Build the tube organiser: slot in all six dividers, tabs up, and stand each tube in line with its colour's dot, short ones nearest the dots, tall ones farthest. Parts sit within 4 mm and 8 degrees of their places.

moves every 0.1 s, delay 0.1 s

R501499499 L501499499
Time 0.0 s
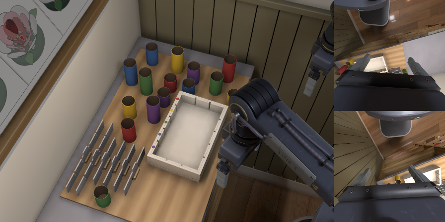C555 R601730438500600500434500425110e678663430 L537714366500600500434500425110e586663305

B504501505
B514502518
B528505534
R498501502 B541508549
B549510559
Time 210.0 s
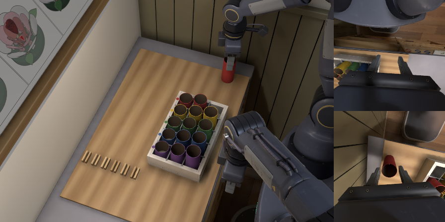C555 R549772492500600500493500400040e603666461 L539751374500600500466500406050e565663307

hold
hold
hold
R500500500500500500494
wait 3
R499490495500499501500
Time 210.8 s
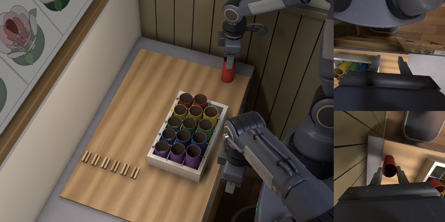C555 R549772492501600500493500400039e602666461 L539751374500600500466500406050e565663307

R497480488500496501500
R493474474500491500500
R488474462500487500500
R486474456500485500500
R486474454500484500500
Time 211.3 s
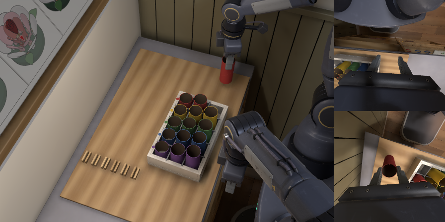C555 R545762480500600500508500400040e609664456 L539751374500600500466500406050e565663307

R486474454500485500500
R486475454500485499500
R486476456500485499500
R488480461499487500500
R491491469499489500500
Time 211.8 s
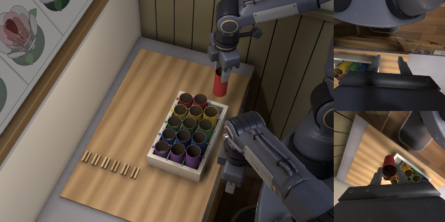C555 R537749457501600501535501407039e610663454 L539751374500600500466500406050e565663307

R494504480500493500500
R497519490500497500500
R499527497
R501524500
R501515500
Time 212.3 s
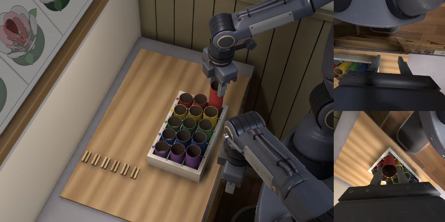C555 R534756449501600500544500410039e604663454 L539751374500600500466500406050e565663307

hold
R501501499
hold
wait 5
R501500499500500501500
R500501499
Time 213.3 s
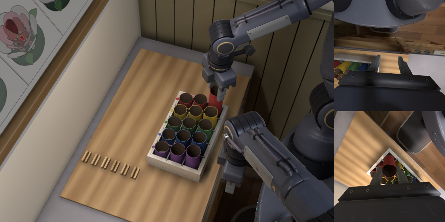C555 R534758449500600500544500410039e604664454 L539751374500600500466500406050e565663307

R501502499
R501504500
R501505500
R500505500
R501505500
